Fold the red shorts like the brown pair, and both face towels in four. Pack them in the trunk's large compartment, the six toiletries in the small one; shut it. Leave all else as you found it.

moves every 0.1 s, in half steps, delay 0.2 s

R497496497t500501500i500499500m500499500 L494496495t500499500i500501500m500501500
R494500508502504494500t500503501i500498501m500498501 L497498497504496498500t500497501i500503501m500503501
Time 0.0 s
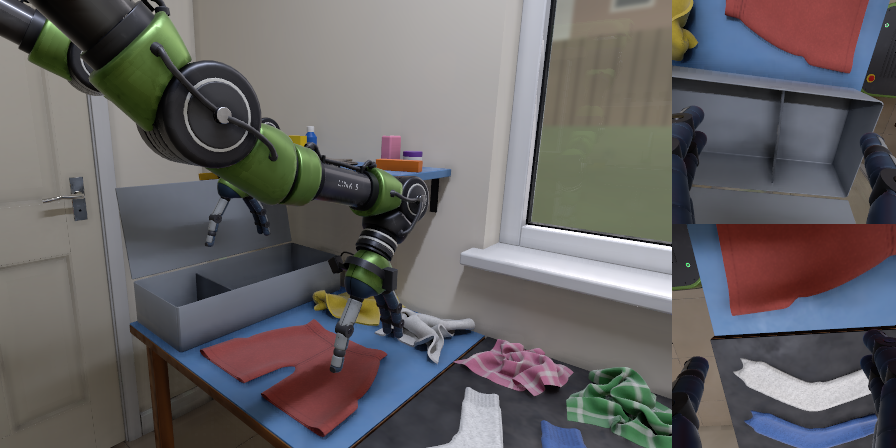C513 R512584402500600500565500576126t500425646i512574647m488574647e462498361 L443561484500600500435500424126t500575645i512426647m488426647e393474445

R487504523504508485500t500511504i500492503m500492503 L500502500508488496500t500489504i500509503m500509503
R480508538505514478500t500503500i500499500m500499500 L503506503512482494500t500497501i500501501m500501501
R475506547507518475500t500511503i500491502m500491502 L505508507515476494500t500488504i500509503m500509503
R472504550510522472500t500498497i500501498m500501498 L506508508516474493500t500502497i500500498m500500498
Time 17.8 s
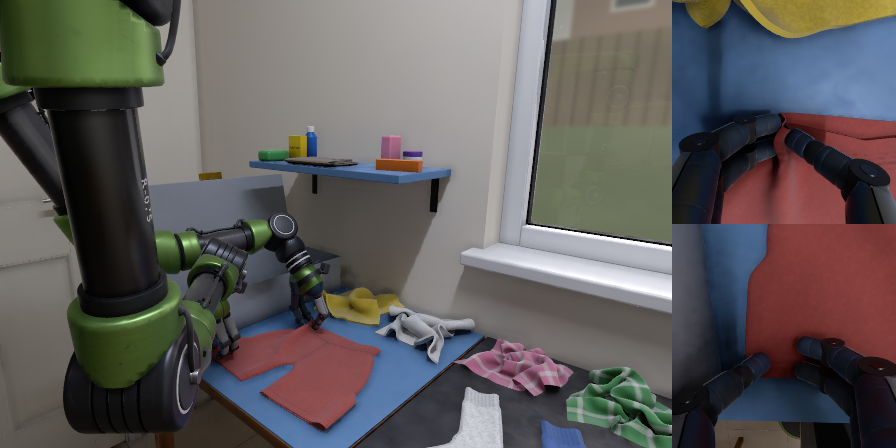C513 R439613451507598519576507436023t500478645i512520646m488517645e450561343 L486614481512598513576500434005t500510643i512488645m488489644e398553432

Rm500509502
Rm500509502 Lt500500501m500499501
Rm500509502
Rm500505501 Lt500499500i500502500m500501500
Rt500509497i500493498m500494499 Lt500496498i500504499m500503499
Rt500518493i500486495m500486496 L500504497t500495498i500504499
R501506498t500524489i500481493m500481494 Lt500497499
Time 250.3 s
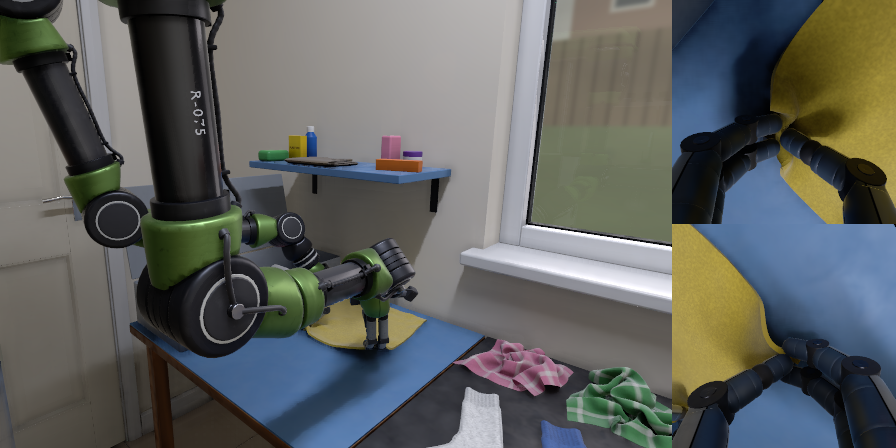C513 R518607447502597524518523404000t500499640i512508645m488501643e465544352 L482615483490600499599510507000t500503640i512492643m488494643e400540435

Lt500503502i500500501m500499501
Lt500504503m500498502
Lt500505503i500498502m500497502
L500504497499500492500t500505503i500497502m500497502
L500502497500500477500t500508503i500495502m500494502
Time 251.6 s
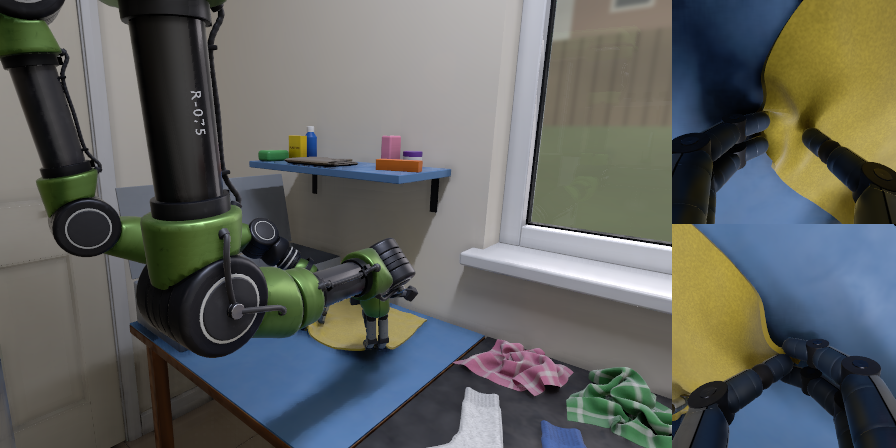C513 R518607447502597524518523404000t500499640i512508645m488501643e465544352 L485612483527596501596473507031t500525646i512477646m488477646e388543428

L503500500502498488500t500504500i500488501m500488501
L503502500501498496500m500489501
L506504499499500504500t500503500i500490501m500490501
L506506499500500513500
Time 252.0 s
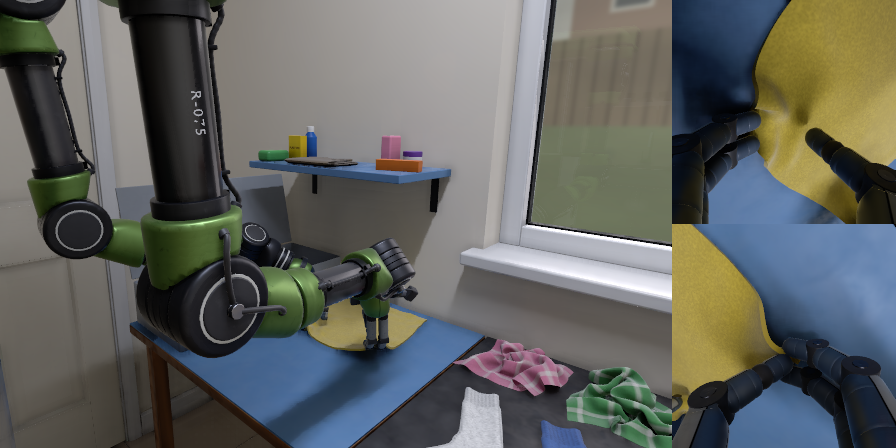C513 R518607447502597524518523404000t500499640i512508645m488501643e465544352 L486611483535594502593465507041t500528646i512471646m488471646e386543427

L504506498499500514500
L501506498500500513500
hold
Li500495501m500495501
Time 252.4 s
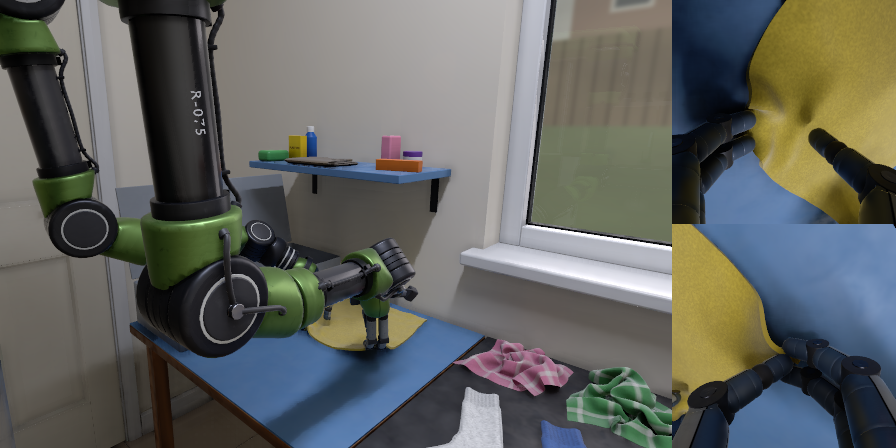C513 R518607447502597524518523404000t500499640i512508645m488501643e465544352 L487612483529596502595471507045t500530646i512468646m488468646e388543429

L496506499500500500500i500496501m500496501
Li500497501m500497501
Li500498501m500498501
hold
L498506499499500504500t500498499i500499500m500499500
L497508500500500513500t500493499i500504500m500504500
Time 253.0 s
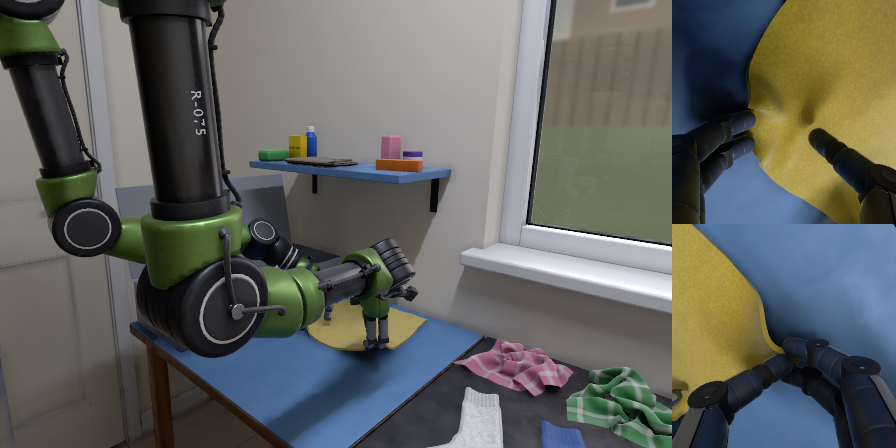C513 R518607447502597524518523404000t500499640i512508645m488501643e465544352 L487612483527596502596473507044t500530646i512468646m488468646e389543429

L498508499500500523500t500499500i500503500m500503500
L500510500500500528500t500495499i500504500m500504500
L501510498499500530500t500489497i500508499m500508499
L501510498499500530500t500498500i500500501m500501501
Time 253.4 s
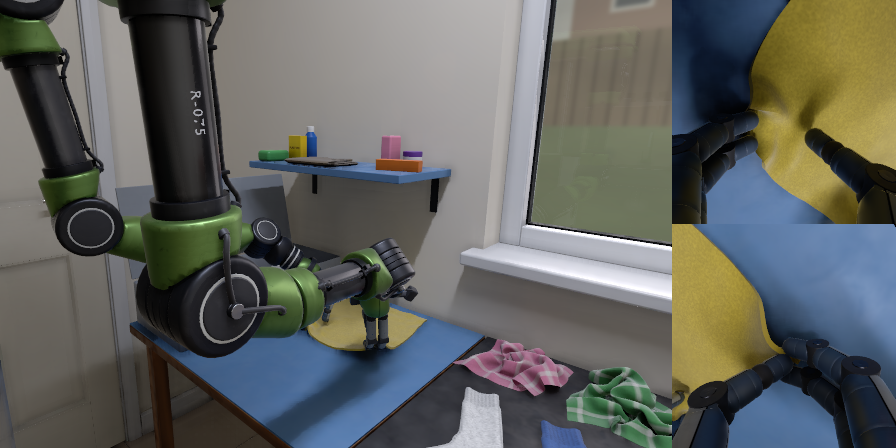C513 R518607447502597524518523404000t500499640i512508645m488501643e465544352 L487612483522598501597478507037t500526645i512472646m488472646e390543430

L501508498499500530500t500504501i500500501m500500501
L501508498499500527500
L500506500499500520500m500497501
Li500498501
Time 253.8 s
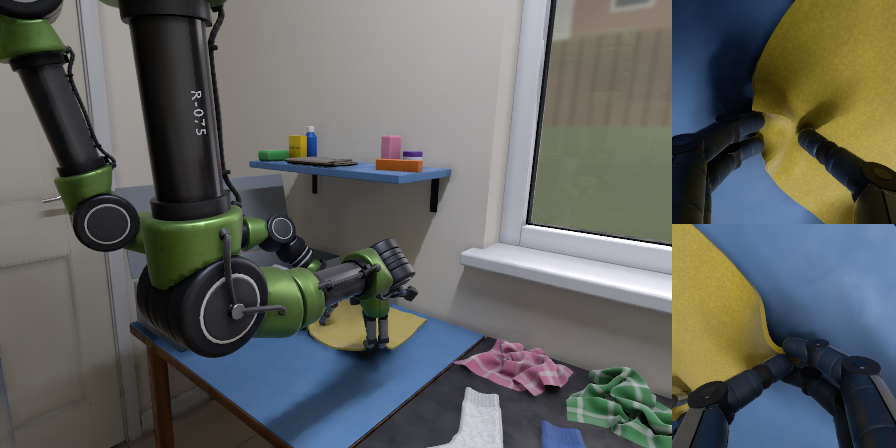C513 R518607447502597524518523404000t500499640i512508645m488501643e465544352 L487614483504600500600496507031t500524645i512476646m488476646e398541434

Li500497502m500496502
Lt500503501m500497501
Li500498501
hold
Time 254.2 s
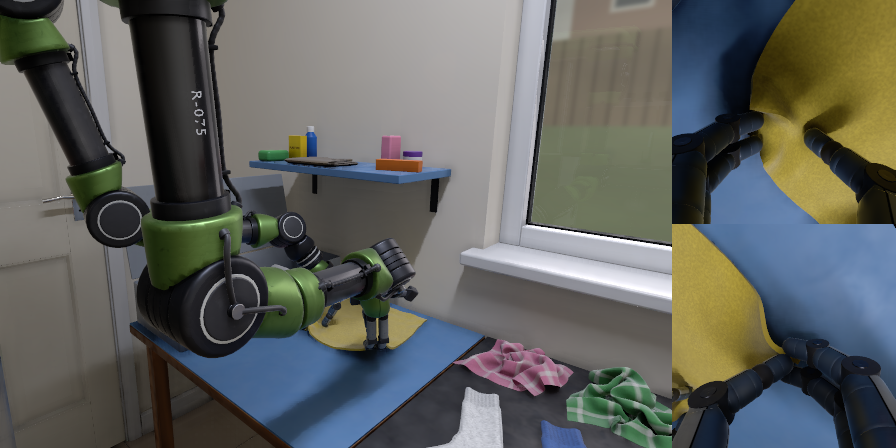C513 R518607447502597524518523404000t500499640i512508645m488501643e465544351 L487614483497600500600503507035t500526645i512474647m488473647e400540435

Lt500503501
L498506499t500498500i500504499m500503499
L501506498499498504500t500489497i500510497m500510497
L503506500t500480493i500518495m500518495
L504504498t500471486i500524491m500524491
L506502499499500504500t500476488i500521492m500521492
L506500499t500485493i500515495m500514495
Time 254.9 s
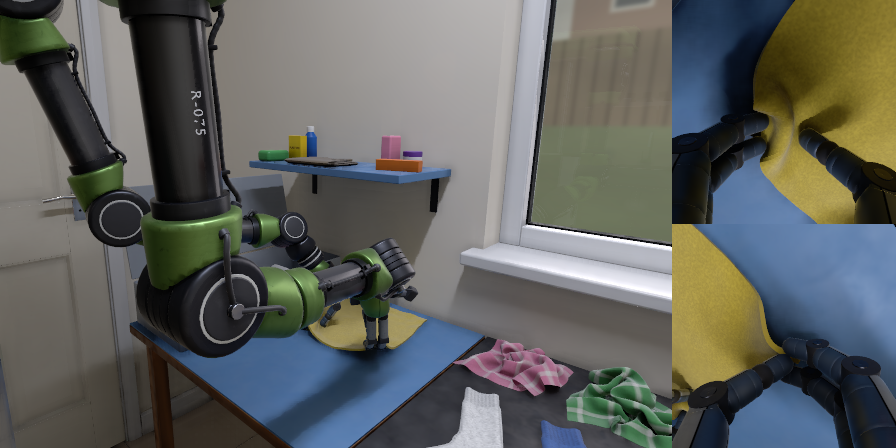C513 R518607447502597524518523404000t500499640i512508645m488501643e465544352 L487614483496600499600504508011t500513641i512485644m488484644e401540436

L506502499500500503500t500486494i500514495m500513496
L504504498500500503500i500514495
L506504499t500484492i500516493m500515494
L506506499500500503500
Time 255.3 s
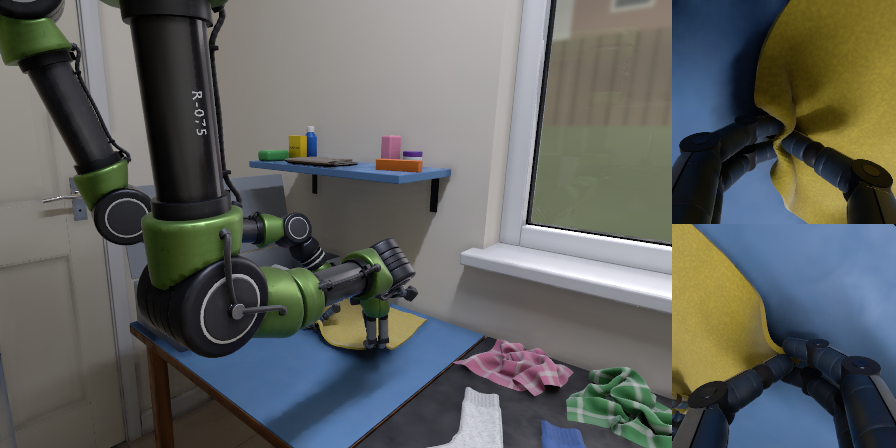C513 R518607447502597524518523404000t500499640i512508645m488501643e465544351 L488614483494600499600506508000t500507639i512491643m488491642e403539437

L506506499t500483492
hold
Li500517493m500515493
Lt500483491m500516493
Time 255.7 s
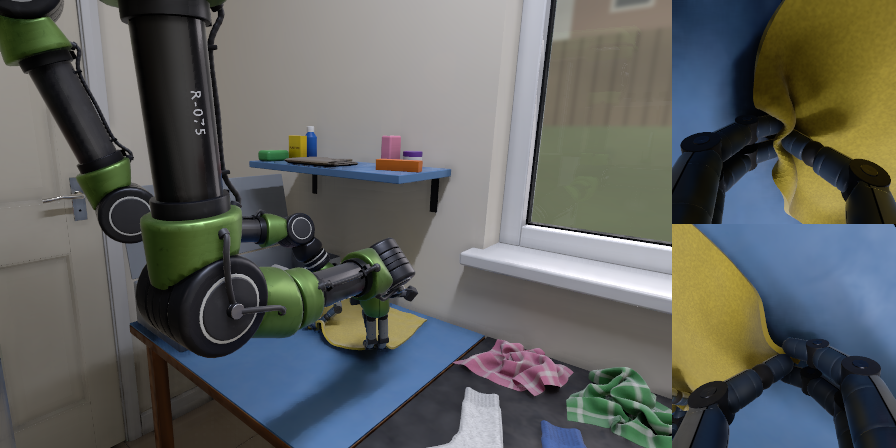C513 R518607447502597524518523404000t500499640i512508645m488501643e465543352 L489615483493600499599507508000t500506639i512491643m488491643e404539437

Li500518492
Lm500517493
L498504499
hold
hold
Lt500482490i500518492
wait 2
R497500495501502498500 L493492497505500491500m500517492
R493500489 L487480494510502482500i500519492
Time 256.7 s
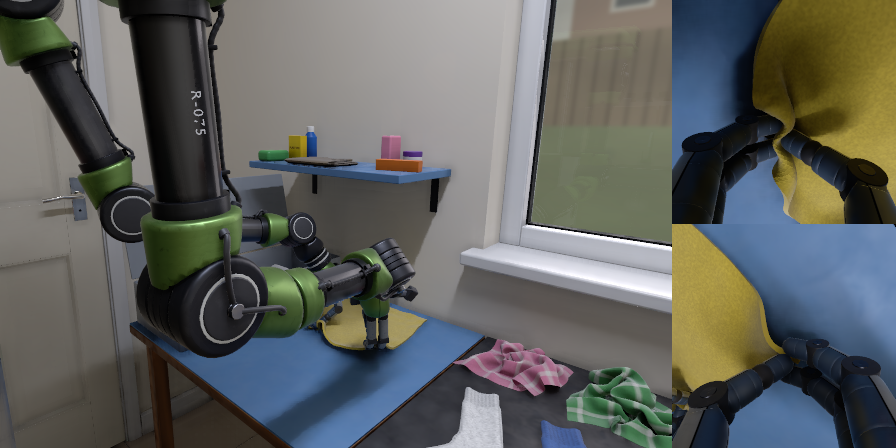C513 R518607447502597524518523404000t500499640i512508645m488501643e465544352 L490614483492600499599508508000t500506640i512491644m488491644e405539438

R487500481501504498500 L479472488512502476500
R479498475501506498500 L474468481511502473500m500517492
R466500462498508499500 L463474470510502478500t500481489
R455500451498508499500 L454482458508502481500i500519491m500517492
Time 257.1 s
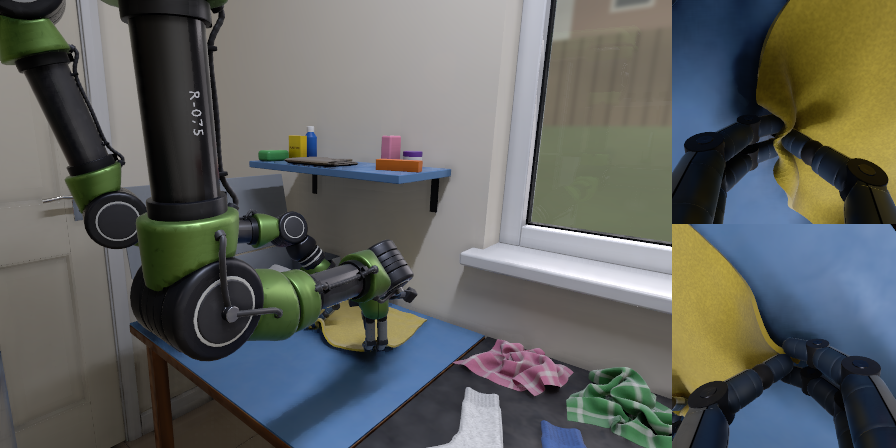C513 R517607445503597525516524404000t500499640i512507645m488501643e462544349 L488611482502600505600497507000t500507641i512491644m488492644e397541432

R444502436498510499500 L446488446504500485500
R436504430498510499500 L440490438503500487500
R434504426496510499500 L438494434502500488500t500480489m500517492
R433504427496508499500 L436496433502502491500
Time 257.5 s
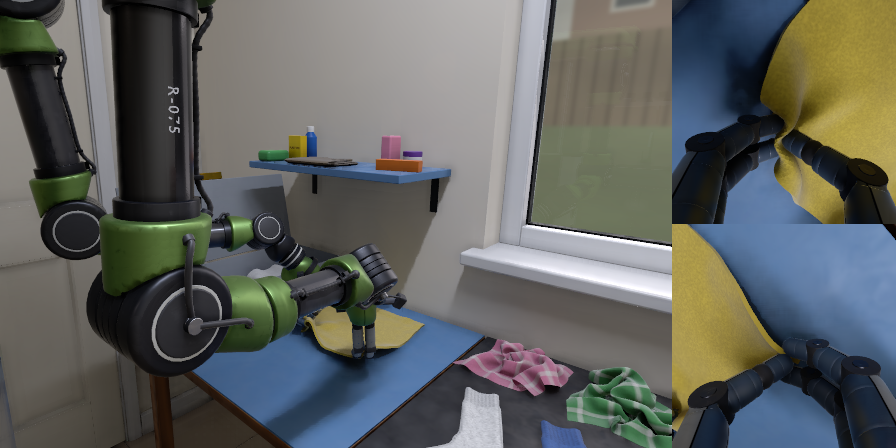C513 R510607436505597524511523403000t500499640i512507645m488501643e455543340 L481609475512599508599488507000t500507641i512492644m488492644e384543424

R436502430496508502500 L438498434501502493500
R439502432496506502500 L441500436m500518491
R442502438497506503500 L444500439498500496500
R445502440496506502500 L444502442497500497500
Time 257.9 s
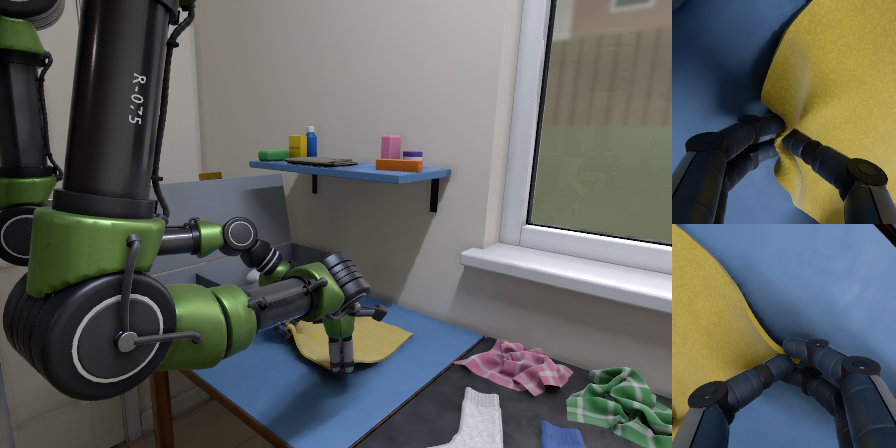C513 R501608426506597522508521403000t500499640i512507645m488501643e448541331 L472608465516598509599484506000t500507641i512492645m488492644e374543418

R449502443 L449502446497500497500
R454500449496504502500 L454502449497500497500
R467500465 L468502464
R482500481499502502500 L481502479
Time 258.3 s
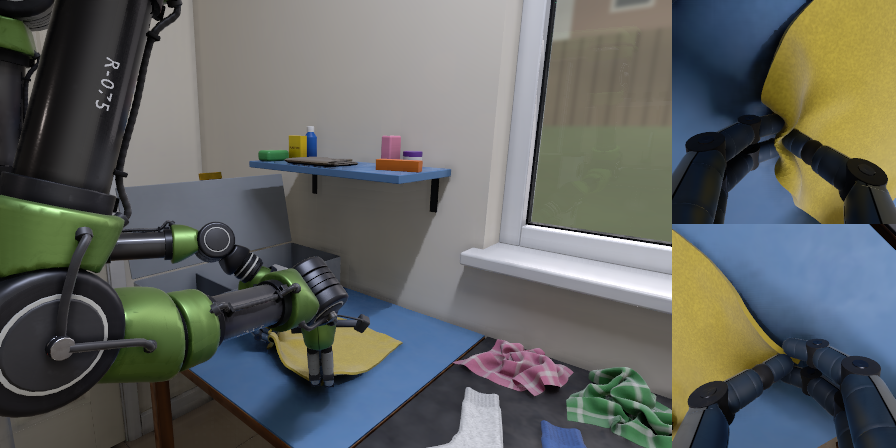C513 R492608415506598519504519402000t500499640i512507645m488501643e441536319 L464609455518598508598482506000t500507641i512492645m488492644e361541412

hold
hold
hold
hold
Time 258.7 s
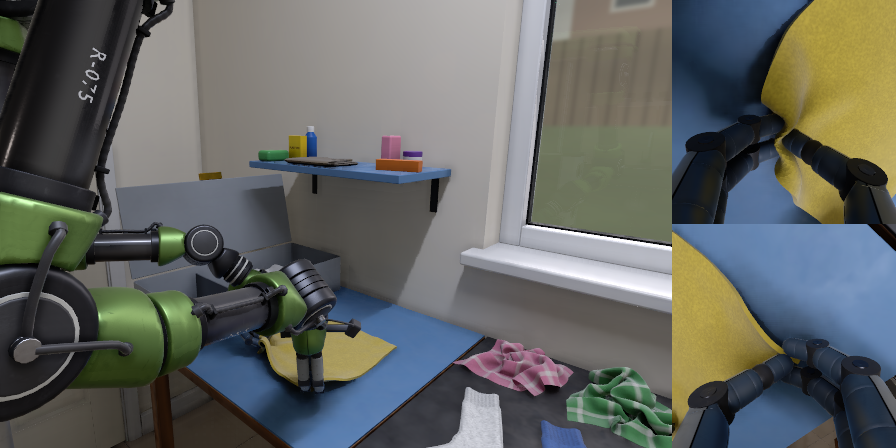C513 R490608413505598519503519402000t500499640i512507645m488501643e440535317 L461609453518598507598482506000t500507641i512492645m488492644e358541411

hold
R498500499 L500498500
hold
hold
R505488507497500503500 L505490504497502503500
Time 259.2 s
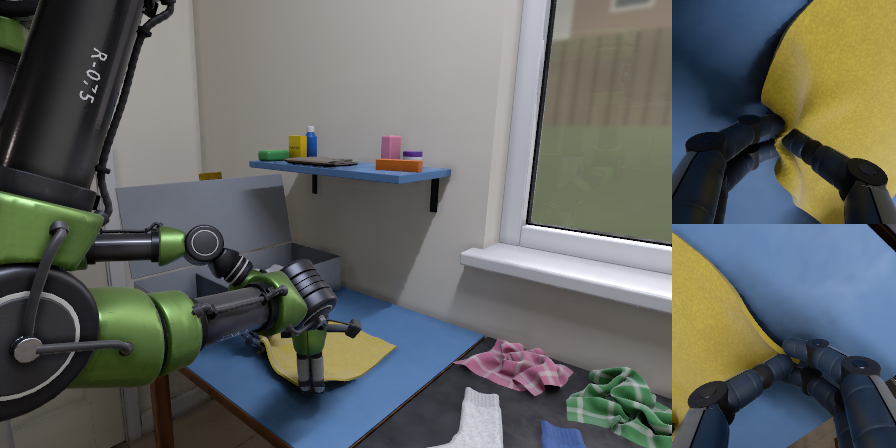C513 R490608413505598519503519402000t500499640i512507645m488501643e440535317 L461609453518598507598482506000t500507641i512492645m488492644e358541411

R513474513493500505500 L511480509493502505500
R521462522491500508500 L514472514491500508500
R524458527488500511500 L516470518488500511500
R529458531487500513500 L518470519488500511500
R530460532487500513500 L519472521487500513500
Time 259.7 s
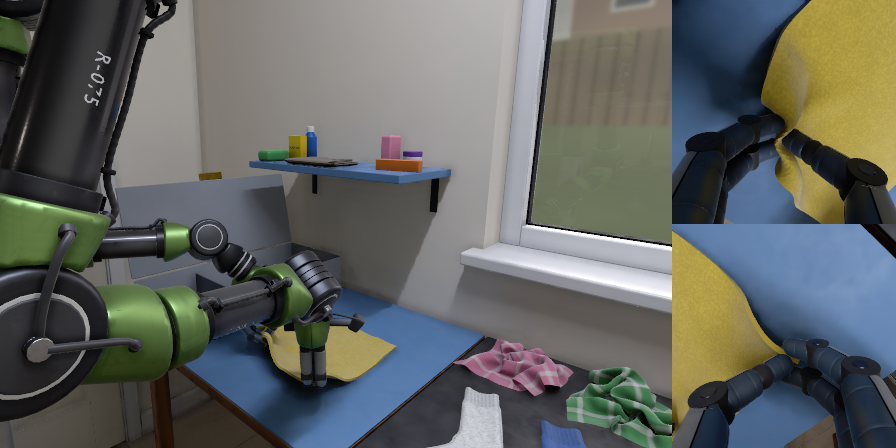C513 R492605415503599516503516401000t500499640i512508645m488501643e442537321 L463606454515599504599484506000t500507641i512492645m488492644e362541413

R533464535486500514500 L521474522484500513500
R535466539483500515500 L522478523483500515500
R540468543482500516500 L524480527483500515500
R543470548482500516500 L526482529483500517500
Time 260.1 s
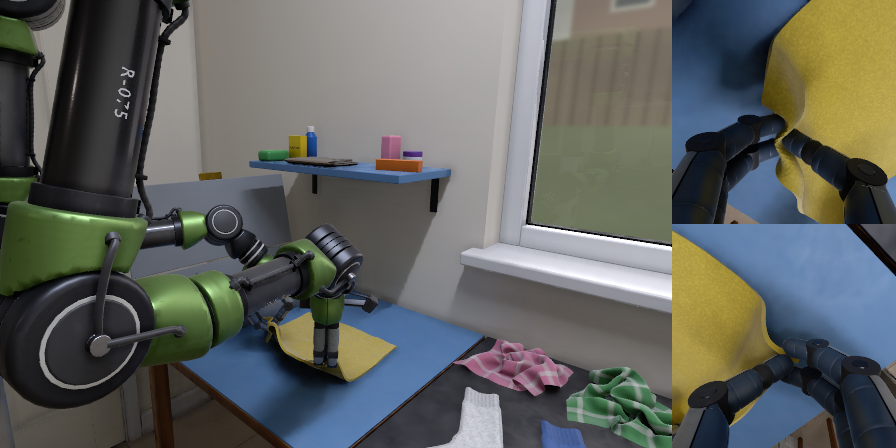C513 R496599420495600508502509400000t500499640i512507645m488501643e449541330 L466602457509600496599491507000t500507641i512492645m488492644e370543416

R546474551482500516500 L526484531482500516500
R550478553482500516500 L527486530481500518500
R550482553482500516500 L527490530482500516500
R550488553482500516500 L526494529482500516500i500519490
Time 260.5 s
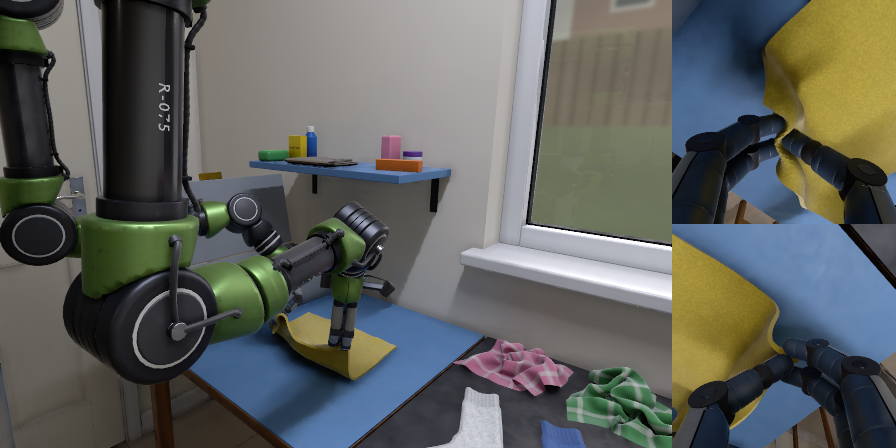C513 R503595428487599498502499400000t500499640i512507645m488501643e459543345 L470599462500599487600501508000t500507641i512492645m488492644e380544422

R548496552482500516500 L524498527485500516500t500480488
R549506550483500515500 L524502527485500516500
R549514550484500513500 L524506527486500514500
R548520549486500511500 L523510526484500513500
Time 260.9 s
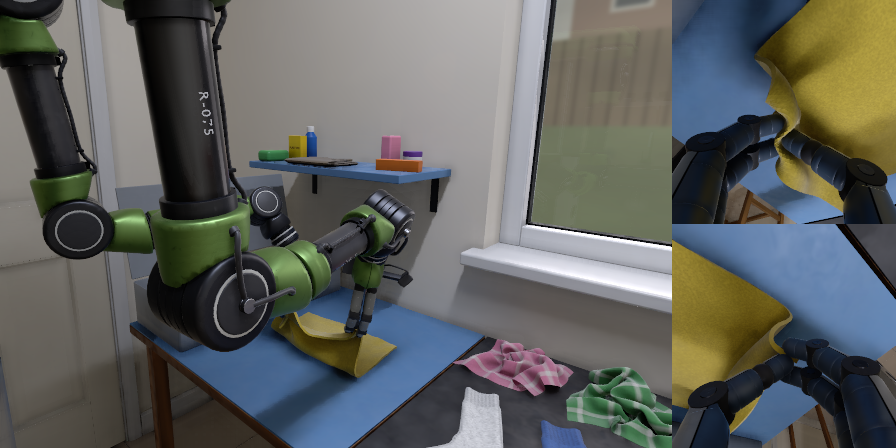C513 R509593435479597489502490401000t500499640i512507645m488502643e468543356 L473599466493597478599509507000t500507641i512492645m488492644e388543428

R543524548487500513500 L521512525486500511500
R540528546487500513500i500480490 L520514524486500511500
R538530542488500511500 L520514524488500511500
R537532537490500510500 L519516521488500511500
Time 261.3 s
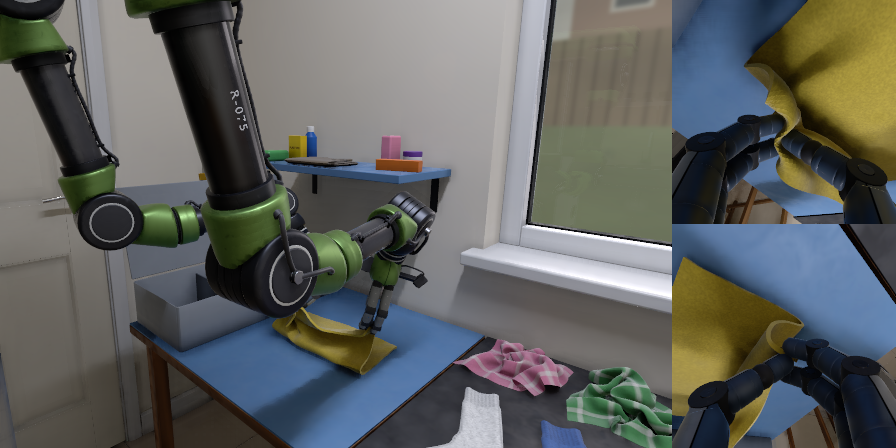C513 R517597444471594480504480402000t500499640i512507645m488502643e481539372 L477601470485594469598518506000t500507641i512492645m488492644e399540436

R532534534491500508500m500486492 L518518519490500510500
R527536530491500508500 L515520517491500508500
R524538527492500507500 L513522516491500508500
R522536523492500507500 L511520514492500507500
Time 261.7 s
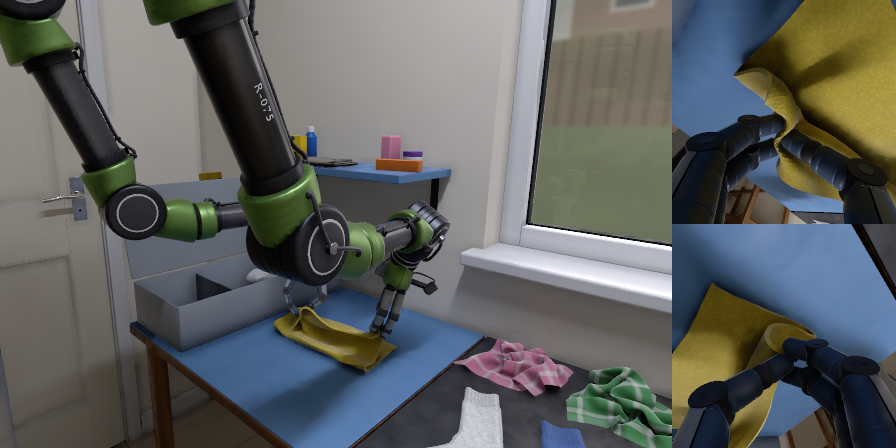C513 R523602450466590474505474404000t500499640i512507645m488501643e490533382 L480603474480590463597524504000t500506641i512492645m488492645e407537443

R514526514 L508514509
L503506505497500503500
R502504501
hold
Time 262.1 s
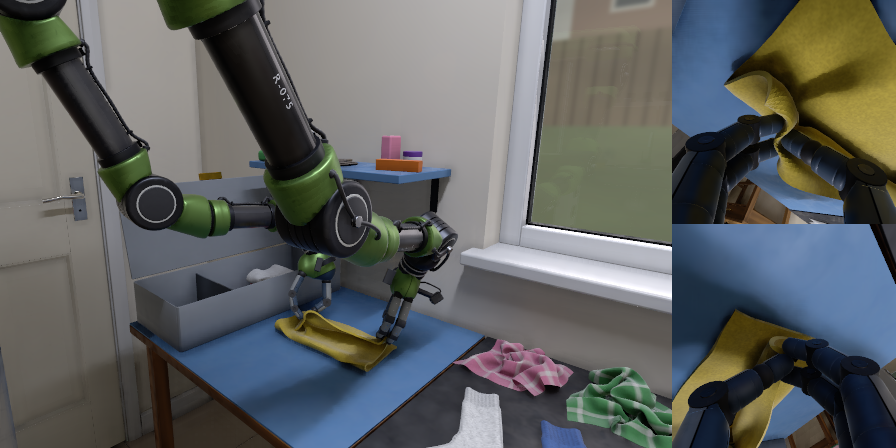C513 R526608454463588470506470405000t500499640i512507645m488501643e495528389 L482607476476588459596527503000t500506641i512492645m488492645e411534446

hold
hold
L498500499
hold
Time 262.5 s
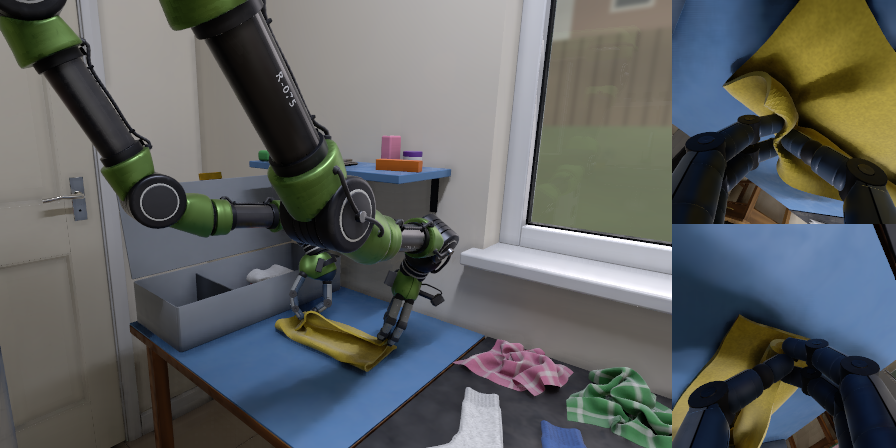C513 R526608454463588470506470405000t500499640i512507645m488501643e496528389 L482607476476588459596528503000t500506641i512492645m488492645e411534447

hold
hold
hold
hold
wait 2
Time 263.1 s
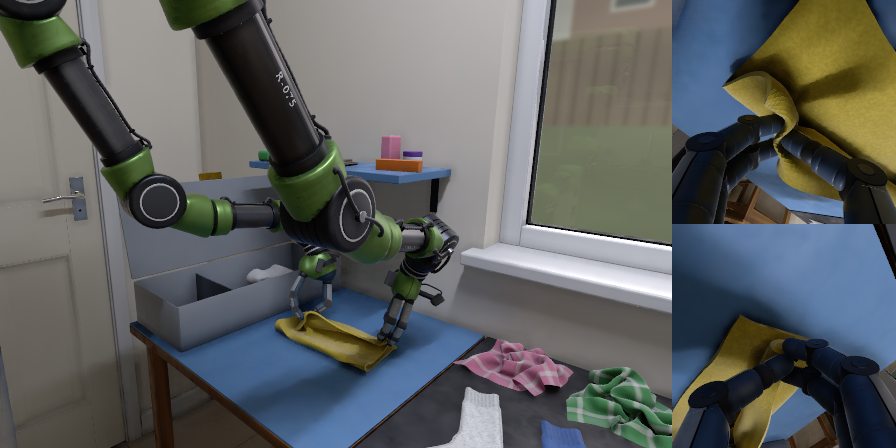C513 R526608454463588470506470405000t500499640i512507645m488501643e496528389 L482607476476588459596528503000t500506641i512492645m488492645e411534447

R498500506503500497500t500516490i500481490m500487493 L503500500504500498500t500481489i500518491m500517491
R497502513506500492500t500506497i500489495m500495498 L507502501508500493500t500491496i500509496m500509496
R495502519507498488500t500489504i500505500m500511502 L513504500512502492500t500506502i500496500m500496500
R496502520510498485500t500486506i500507502m500512504 L516502500515502491500t500512504i500491502m500491502
R496500517513498484500t500476506i500516501m500518503 L516502500517502488500t500518505i500486502m500486502
R496500512515500481500t500486504i500508501m500508502 L513502500520502488500t500514504i500490502m500490502
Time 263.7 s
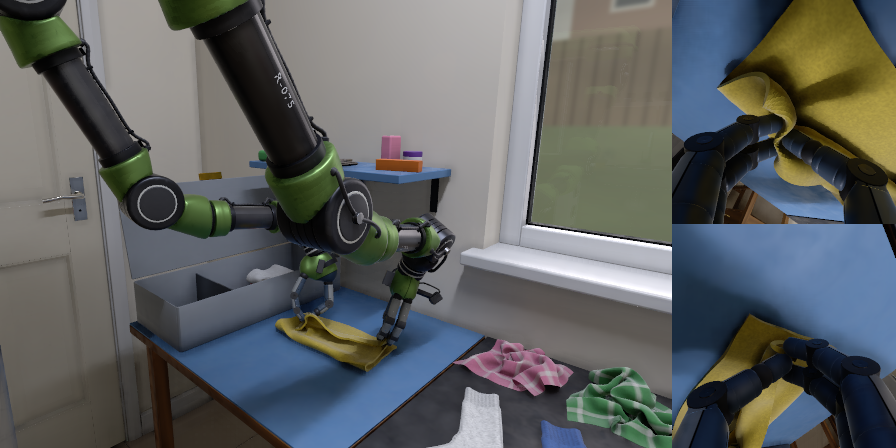C513 R526608457467591473505473404000t500493642i512510645m488508644e494529389 L484607477479591463597525504005t500511642i512488645m488488645e411535445

R495500509516500480500t500487501i500511501m500512501 L508502499521502486500t500510501i500490500m500490500
R495500506516498480500t500498500i500503500m500504500 L506500499521500486500t500503500i500496500m500496500
R495500506515498481500t500495499i500507500m500508500 L506500499520500485500t500503500i500495500m500495500
R496500505514498483500i500504500 L504502498519500487500t500502500
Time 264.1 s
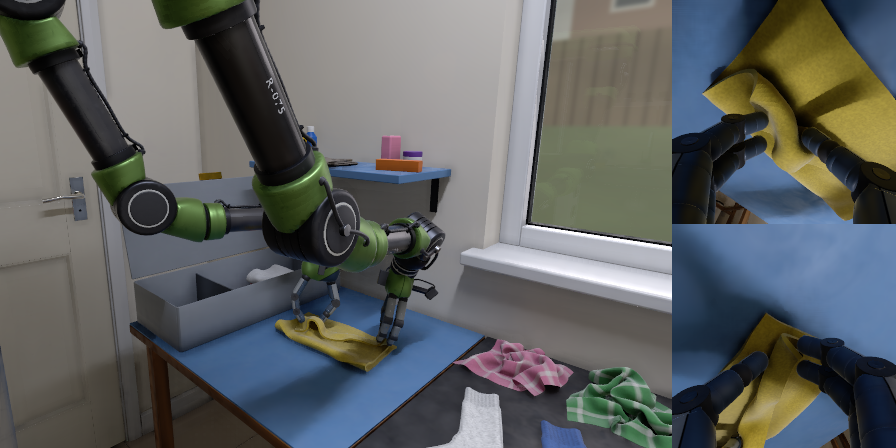C513 R526609459475595480503480402027t500476646i512521647m488519647e490532386 L486608477483595472598519505030t500525646i512478647m488477647e408536442

R496500502 Li500498500m500498500
hold
R498498499503500497500 L500498500
hold
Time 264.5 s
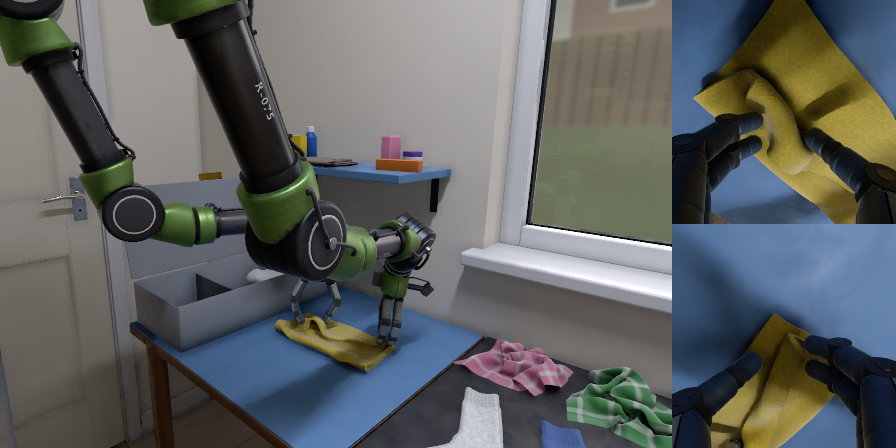C513 R526609459483598486503487401035t500473645i512525647m488525647e486535381 L487608477489598482599512507036t500527646i512474647m488474647e404539438

hold
hold
hold
hold
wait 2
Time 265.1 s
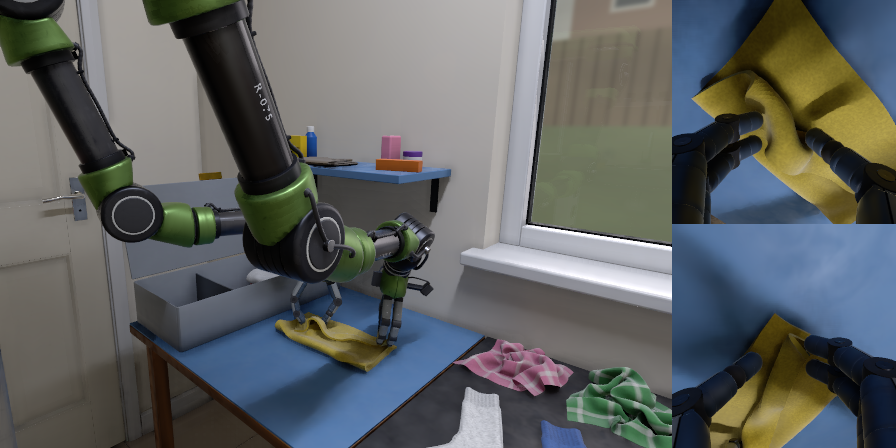C513 R526609459484598487503487401035t500473645i512525647m488526647e485535380 L487608477489598482599512507036t500527646i512474647m488474647e404539438

R498498499
L497498497
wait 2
L498498499
hold
R494496495501502498500 L498498499503500500500
R484494487503502497500 L500498497505500497500
R475492483503504493500 L498500496508502496500
R471492482506504489500 L499500494511502493500
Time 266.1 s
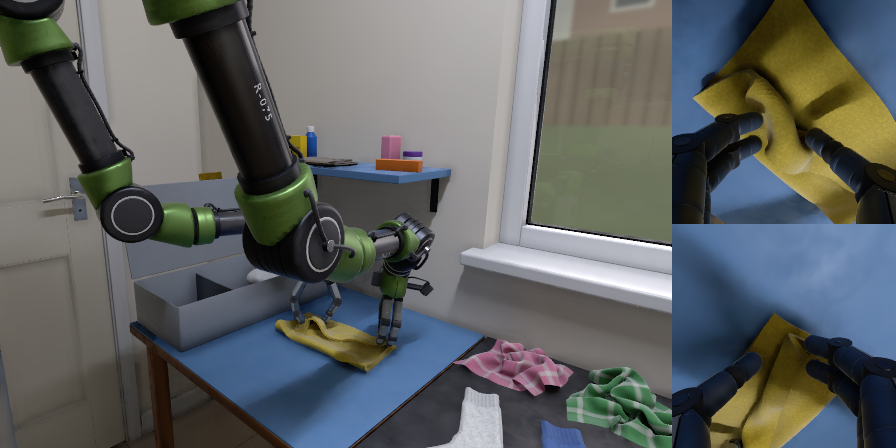C513 R526609459484598487502487401035t500473645i512525647m488526647e484536379 L487608477489598482599512507036t500527646i512474647m488474647e403539438

R470496486507506488500 L500500497513502493500
R474504491510506485500 L498502499518500491500
R477510497511508483500 L499504504519500490500
R483514502514506483500 L500504513519500487500
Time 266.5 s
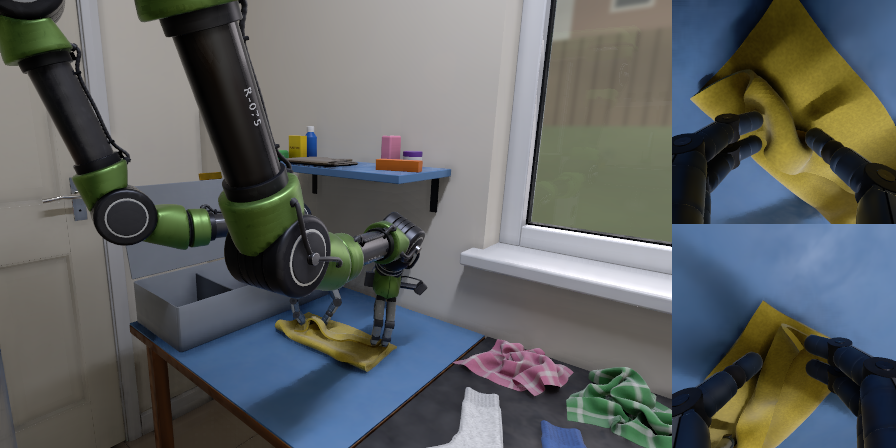C513 R522608457489599491499491400035t500473645i512525647m488526647e479539373 L487608477492599488599509506036t500527646i512474647m488474647e401540435

R492510507513506484500 L502502520517500488500
R503506513511504486500 L506502528513500490500
R512502520510502490500 L509500533512500492500
R520500526509500492500 L510502539509500492500
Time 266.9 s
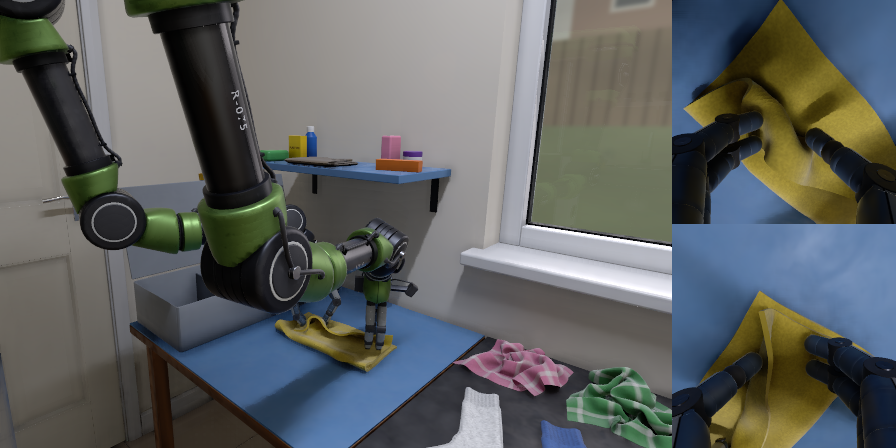C513 R520610457498600498495497400036t500473645i512525647m488526647e475541368 L487609479498600498600502507036t500527646i512474647m488474647e398541433

R524498530508500493500 L511500540509500492500
R527498530509500492500 L510498542508500493500
R524498527508500493500 L510498539508500493500
R523496526508500493500 L508500538507500495500
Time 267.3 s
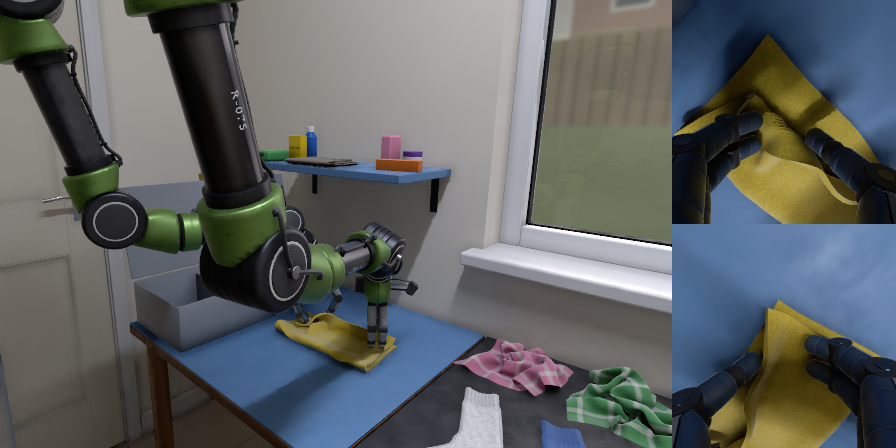C513 R523610462502600502495502400036t500473645i512525647m488526647e476540371 L489610485502600503600497507036t500527646i512474647m488474647e399540435

R521496525 L509500536505500494500
R520496524504500495500 L509500536504500495500
R520496524504500495500 L509498533504500495500
R520494524504500495500 L508500532505500497500
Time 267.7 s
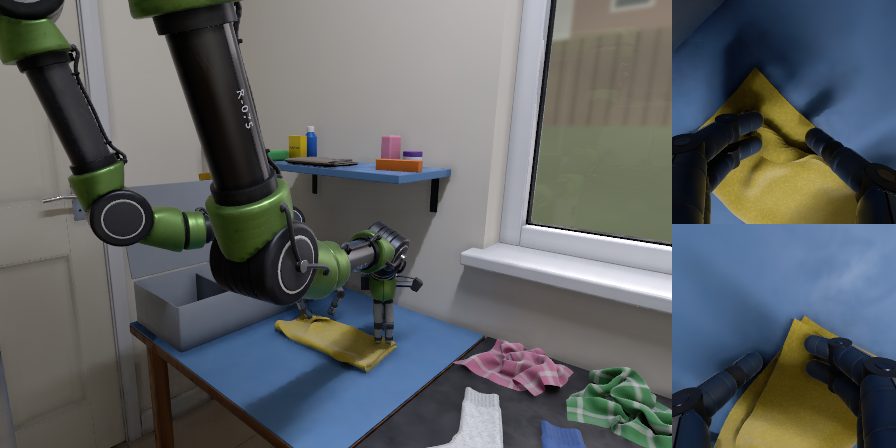C513 R527610466505600506495506400036t500473645i512525647m488526647e478539374 L490610492505600506600494507036t500527646i512474647m488474647e401540437

R518496519504500495500 L507500529505500497500
R516496518 L507498526
R511496514504500498500 L506498521503500497500
hold
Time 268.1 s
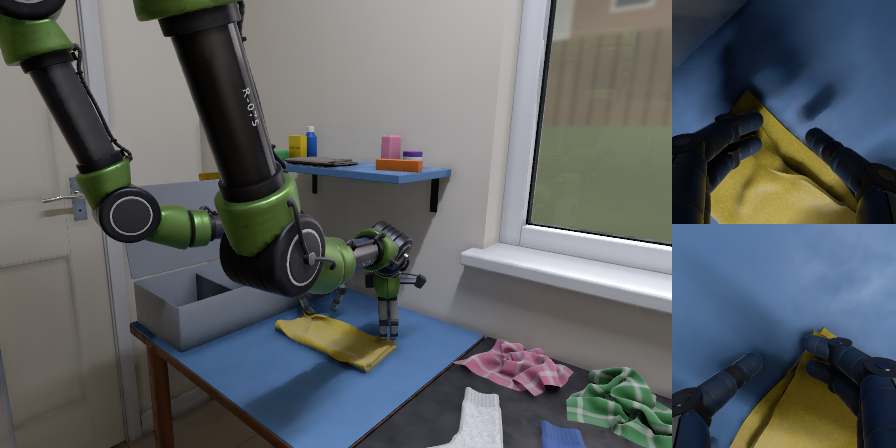C513 R530610470507599508495508400036t500473645i512525647m488526647e480538376 L492610497507599509599493507036t500527646i512474647m488474647e403539440

hold
R500498500 L499498502
hold
hold
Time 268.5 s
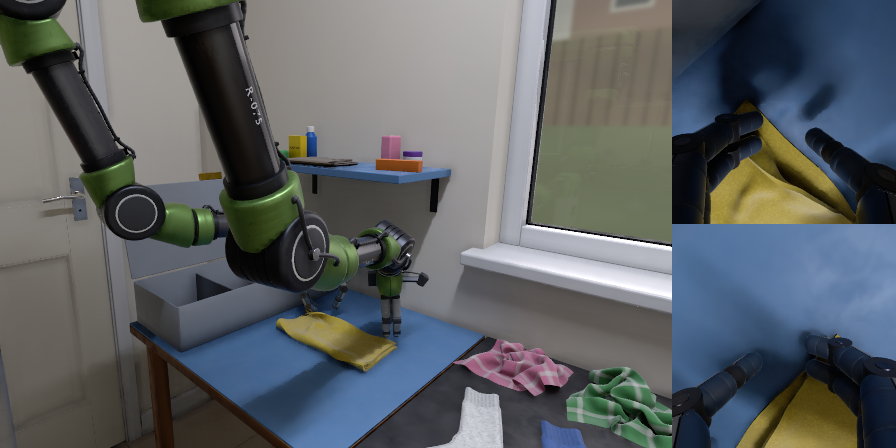C513 R531609472508599509495510401036t500473645i512525647m488526647e480538377 L493610499508599509599491507036t500527646i512474647m488474647e404538440

R506476492504500495500 L502482504505508497500t500501500i500499500m500499500
R515456481508498491500 L503464505509518495500t500502500i500498500m500498500
R528442456509496489500 L499448502511526496500
R541440428506494492500 L492444491508532499500t500502500i500498500m500498500
R550440404501494496500 L484452482505536504500
